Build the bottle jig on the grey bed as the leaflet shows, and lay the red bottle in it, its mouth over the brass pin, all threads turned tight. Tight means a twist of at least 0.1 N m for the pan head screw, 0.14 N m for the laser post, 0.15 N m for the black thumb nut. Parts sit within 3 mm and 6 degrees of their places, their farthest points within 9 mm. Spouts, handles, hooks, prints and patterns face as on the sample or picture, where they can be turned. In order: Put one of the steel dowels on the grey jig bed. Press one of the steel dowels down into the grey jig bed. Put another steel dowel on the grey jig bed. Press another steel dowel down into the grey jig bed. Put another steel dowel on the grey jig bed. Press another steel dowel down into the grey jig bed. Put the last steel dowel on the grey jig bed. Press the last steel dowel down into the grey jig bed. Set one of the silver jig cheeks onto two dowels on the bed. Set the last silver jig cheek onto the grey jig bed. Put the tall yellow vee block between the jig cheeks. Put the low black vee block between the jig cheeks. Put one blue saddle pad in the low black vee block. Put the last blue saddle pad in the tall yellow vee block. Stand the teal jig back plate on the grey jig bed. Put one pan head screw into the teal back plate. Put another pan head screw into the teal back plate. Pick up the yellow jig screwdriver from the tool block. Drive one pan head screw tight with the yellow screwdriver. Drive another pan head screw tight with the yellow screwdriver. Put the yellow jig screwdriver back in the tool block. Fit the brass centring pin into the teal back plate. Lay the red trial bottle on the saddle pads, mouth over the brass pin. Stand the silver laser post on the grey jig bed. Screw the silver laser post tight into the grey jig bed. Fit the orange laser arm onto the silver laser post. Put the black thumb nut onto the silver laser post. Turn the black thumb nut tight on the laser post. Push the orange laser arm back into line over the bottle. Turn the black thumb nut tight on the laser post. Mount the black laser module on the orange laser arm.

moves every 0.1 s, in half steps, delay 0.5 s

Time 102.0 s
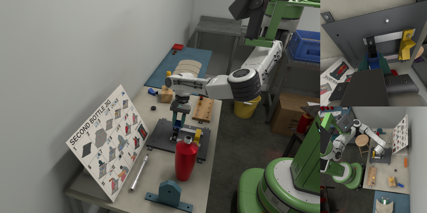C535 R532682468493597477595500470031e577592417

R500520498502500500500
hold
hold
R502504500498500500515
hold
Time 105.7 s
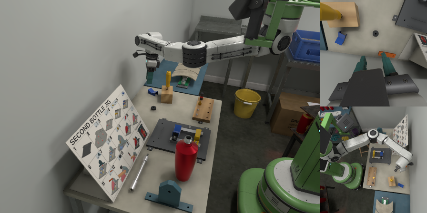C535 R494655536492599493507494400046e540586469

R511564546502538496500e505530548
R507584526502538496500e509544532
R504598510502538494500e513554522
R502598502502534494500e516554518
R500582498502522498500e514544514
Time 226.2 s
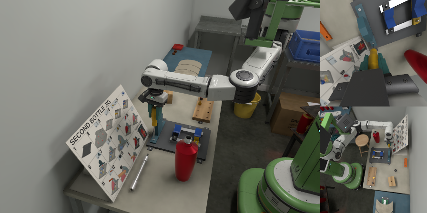C535 R502659455500600500592500462027e576594418

R502500500500392500500
R500498500500392500500e500508502
R500498502500392500500
R500498502500392500500e504512502
R500500500500392500500
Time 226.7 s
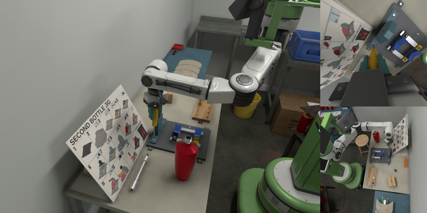C535 R503659455500600500583500556027e577598419

R500500500500392500500
R500500500500392500500e504518504
R500498502500392500500
R500498500500392500500
R500500500500392500500e502518506
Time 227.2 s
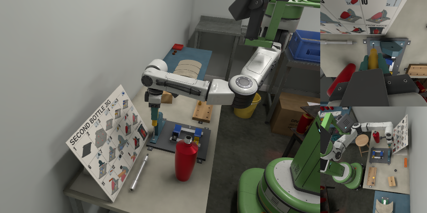C535 R502659455500600500500500600027e577600419

R500500500500392500500
R500502500500416502500
R500512500500458502500
R502514500500512500500
R500508500500564500500e498484494
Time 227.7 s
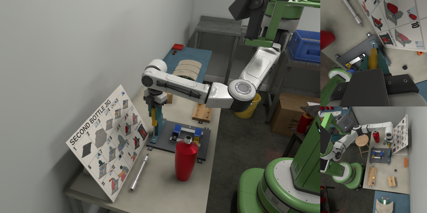C535 R502659455500600500417500555027e577606421

R502506500500596500500e498476490
R502506500500608500500
R502506500498610500500
R500506500498610500500e494480496
R500506500498610500500
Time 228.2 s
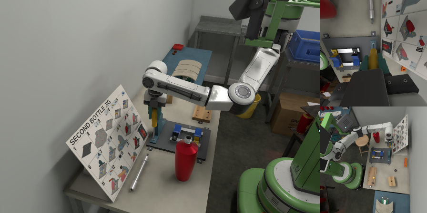C535 R502660455500600500402500522027e578609422

R502506500500612500500
R502506500500612500500e496484496
R502506500498610500500
R500506500498610500500
R500506500498610500500
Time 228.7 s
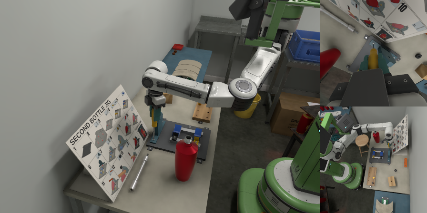C535 R502660455500600500461500592027e578604420

R500506500500610498500
R500506500500612500500
R502506500500612500500
R502506502498610500500e496484498
R500506502498610500500
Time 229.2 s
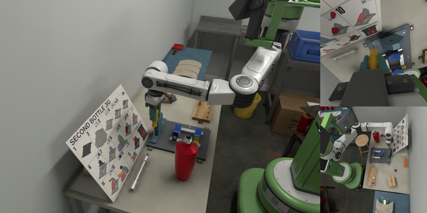C535 R503660455500600500555500583027e577600419

R500506500500612498500
R500506500500612498500e496488500
R502506500500610500500
R502506502498610500500
R502506502498610500500e496490500
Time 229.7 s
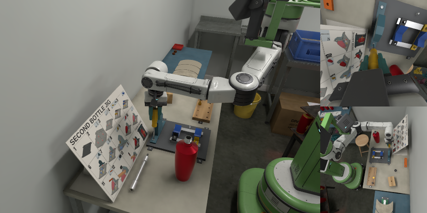C535 R502660455499600500600501500027e577597418

R502506500500610498500
R502506500500612498500e494480500
R502506500500588500500
R502506500498546500500
hold
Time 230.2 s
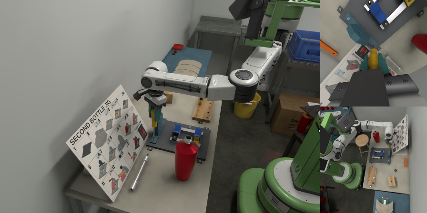C535 R502660455499600500556500417027e576594418

hold
hold
R502498500
R502490500500494498500
R502488500500458498500e498490500
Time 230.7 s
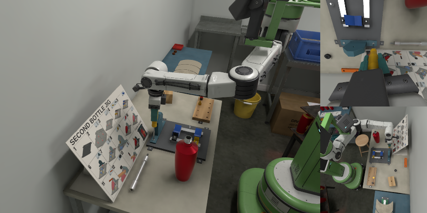C535 R502660455499600500490500400027e575590418

R500494500500418500500e498492500
R500498500500398500500
R500500498500392500500
R500498498500392500500
R502500500500392500500e502506500
R502500502500392500500
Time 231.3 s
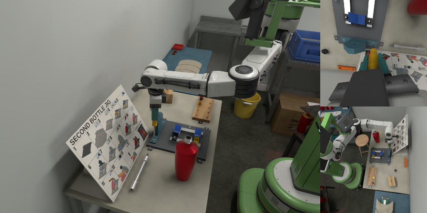C535 R502659455500600500511500401027e575589418

R500498500500392500500
R500498500500392500500e502508500
R502498500500392500500
R502500502500392500500
R502500502500392500500e502512502
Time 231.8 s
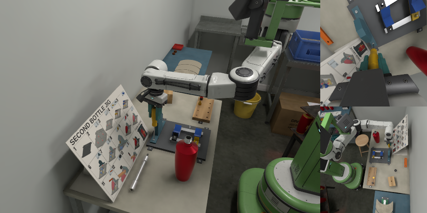C535 R502659455500600500588500453027e576591418

R500498500500392500500
R500498500500392500500e502512502
R500500500500392500500
R500500502500400500500e498510504
R500508502500436500500
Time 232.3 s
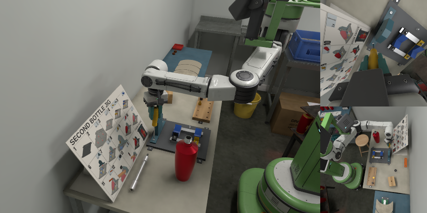C535 R503659455500600500588500547027e576594418

R500516500500482500500
R502512500500536500500
R502506500500578500500
R502506500500598500500e498490498
R500506500500602498500
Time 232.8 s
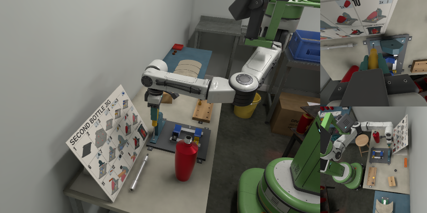C535 R503659455500600500515500599027e577598419

R500506500500602498500e498486498
R502506500500602500500
R502506500500602500500
R502506500500596500500e496490500
R502506500500564500500
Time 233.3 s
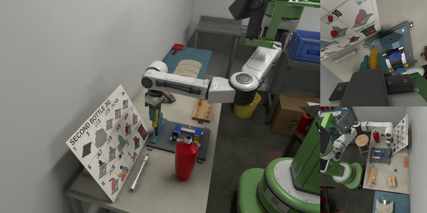C535 R503660455500600500561500580027e577597419

R502506500500528500500
hold
hold
R502504502498498498500
R502502502500492498500
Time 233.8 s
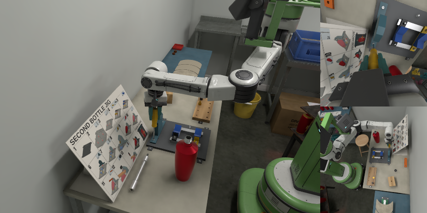C535 R502660455500600500600500508027e576594418

R502496500
R502488500500498500500
R502476500
R506468502500498500500
R528468517500492500500
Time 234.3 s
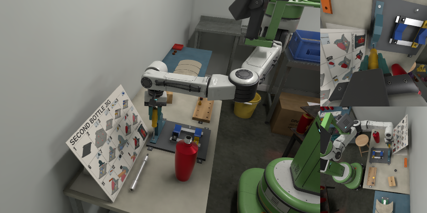C535 R502660455500600500600500505027e576593418

R553468533500486500500
R577468546500482500500e531484477
R589464552500480498500
R597462556502478498500
R597462558502478498500
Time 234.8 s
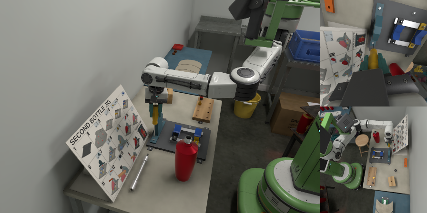C535 R504656455500600500600500508027e576592417

R592464560500478498500
R588468568500476498500e500490498
R576474582500476500500
R560480596500476500500
R543490607500476498500
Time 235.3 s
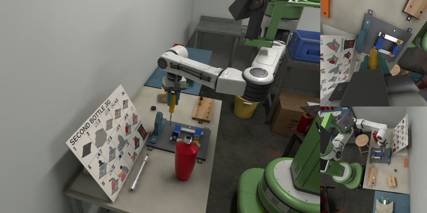C535 R525647468499600500597501525027e584589412

R531496613502478498500e412508566
R521498615502478500500e408506580
R515500614500478500500e408506590
R501500614500476500500e414510596
R483500612502476500500e423506600
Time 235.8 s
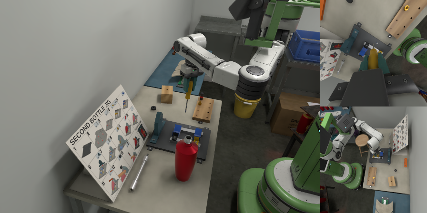C535 R544640489500600499589501545027e581588414

R461500607502476500500e433502600
R443498601500476500500e444500597
R434498594500478500500e452492595
R430500592502478502500
R428500590502478502500
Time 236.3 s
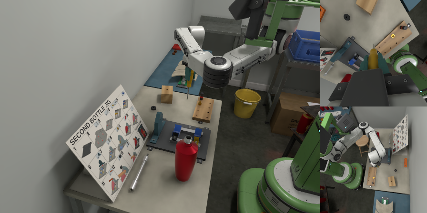C535 R547640519500600499578500563027e557590435

R432500586500478502500
R448514565500484502500
R467528539500490502500
R484528516
R494518504
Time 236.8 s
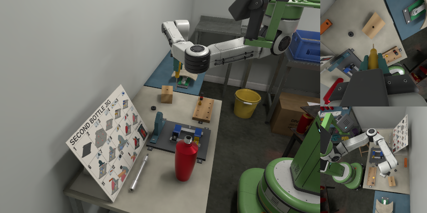C535 R532640545501600500563500578027e542589461

R498508500
R500504498
hold
hold
hold
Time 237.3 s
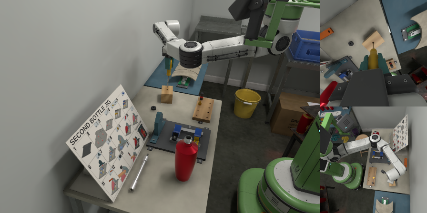C535 R522645558500600499554500584027e539591477

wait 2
R498504500
R498512500e502502494
R500522500e502506496
R500528500e504514494
R500542500e504520500
R500550498
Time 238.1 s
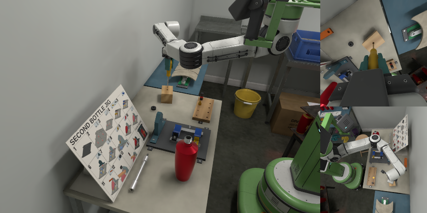C535 R522646557500600500555500584027e539591477

R500552500
R502550500
R502538500
R500524500
R500510500
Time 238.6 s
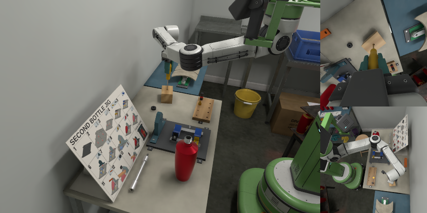C535 R522652557500600500555500584027e539594477

hold
hold
R500502500502500500519
hold
hold
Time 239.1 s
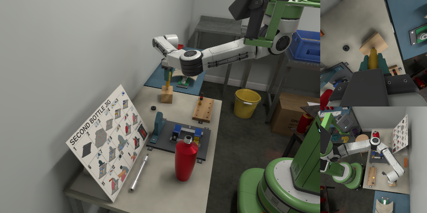C535 R522664557500600500555500584027e541600477

hold
hold
hold
hold
hold
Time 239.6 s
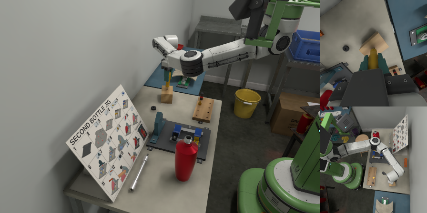C535 R522664557500600500554500584027e541601477

hold
hold
R500472500
R502446500
R502432500e490460498
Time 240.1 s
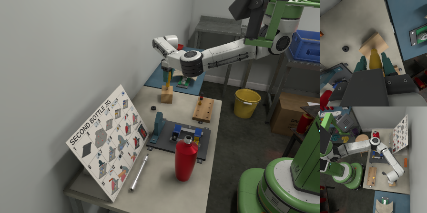C535 R522664557500600500555500584046e541601477

R504432498498498498478
R520438491498492492500
R542446481498486486500
R565460470497480480500
R579470464495476474500e509508468
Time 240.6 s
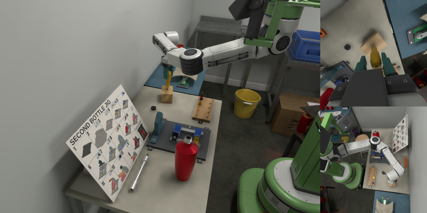C535 R522657557500600500555500584046e541599477

R587482462495476472500e509500464
R589488460495474472500e509492460
R589500462493474470500e515514456
R583510464495474470500e521536461
R575528470495472470500e527552463
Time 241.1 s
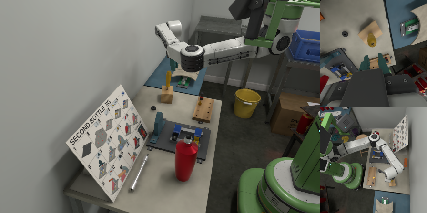C535 R532644553511599499544496590024e540593473

R565544474495472470500
R553562479495474470500
R544574483495474472500
R542578487495474472500
R540578487495474472500e547566477
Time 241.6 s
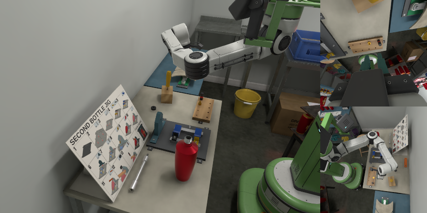C535 R554643543536593500520492598024e544596463

R538580487495474472500e549562477
R534578487495476476500
R524566493496484484500
R512552496498492492500
R504534498
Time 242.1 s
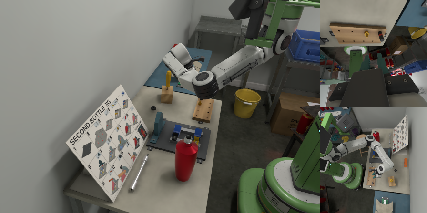C535 R568661538558581508494495600024e554614455

R502520500
R500508500500500500500
R500504500
hold
hold
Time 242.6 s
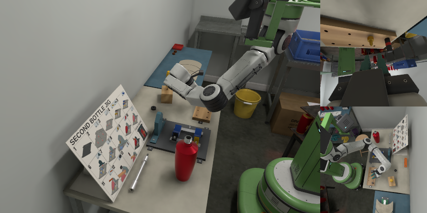C535 R574678536569571515479500598024e564628451

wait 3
R500516500
R500532500
R500538500
R502532498
R500518498
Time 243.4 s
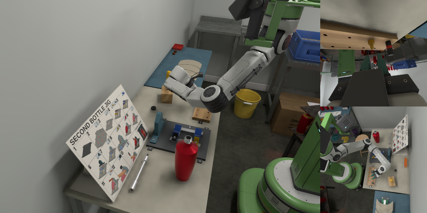C535 R574680536569571515479500598024e565629452

R500506500
hold
R500500500502500500476
hold
hold
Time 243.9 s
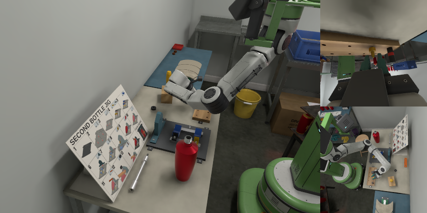C535 R574687536569571515479500598024e567632453

hold
hold
hold
hold
hold
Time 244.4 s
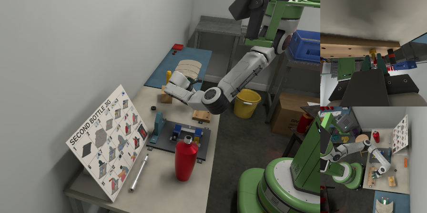C535 R574688536569571516479499598017e567632453

R500474500e490486494
R500450498500500502500
R492442488500502508500
R485448474500504516500
R475460459501506526500
R467472449501508532500
R463478445501510536500
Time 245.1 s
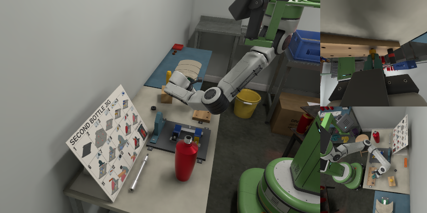C535 R574686536569571516479499598009e567631452

R463478445501510536500e509448446
R463480445501510536500
R461482445501510536500
R461486443501510536500
R461492443501510536500
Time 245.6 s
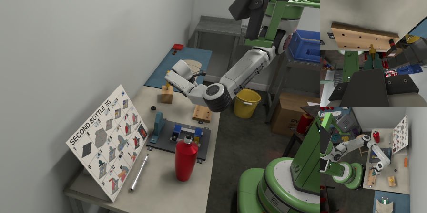C535 R569674528556582514483495598009e565622443

R461496443501508536500
R459498443501508538500
R459500441501510538500e555472447
R459500441501510536500e561474450
R461498441501510536500e567480454
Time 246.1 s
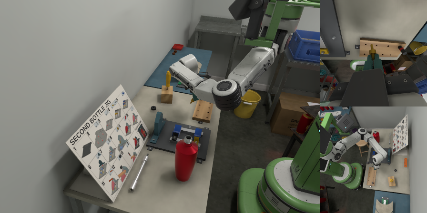C535 R559670513527596511495490599009e570610429

R461500443501510536500e571486458
R461504443501510538500e577492462
R461508443503508538500e581494468
R463512447503508536500e583504474
R463518447501510536500e581510480
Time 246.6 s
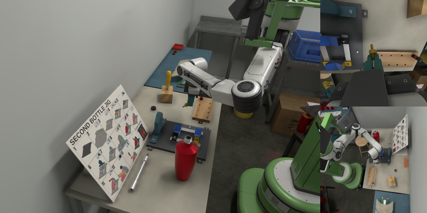C535 R548670498494599511507489599009e584603416

R463520447501510536500e580516486
R463520447501508536500e576516490
R463520449501508536500e568514494
R465520453501508534500e554514499
R463512471501506526500
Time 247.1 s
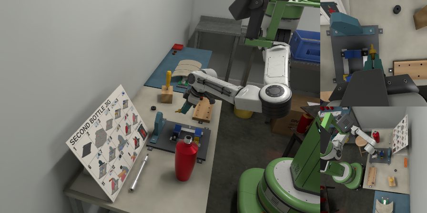C535 R538671483463592515518492598009e604601406

R460506491502504514500
R468502501500502506500
R482500504500500502500
R492498502
R496500502
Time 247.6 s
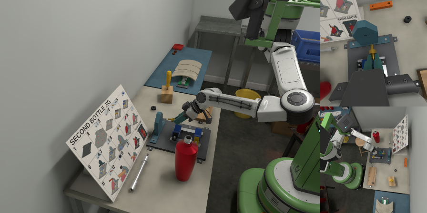C535 R528677469437575520528499596009e622605404

R498500502
hold
hold
hold
hold
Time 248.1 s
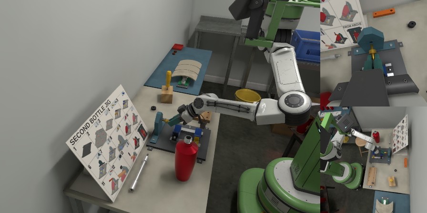C535 R521678469433571521530500595009e620607405

R498498500
R492500500
R486500502
R482500506
R480498507
R478498507
R476500507
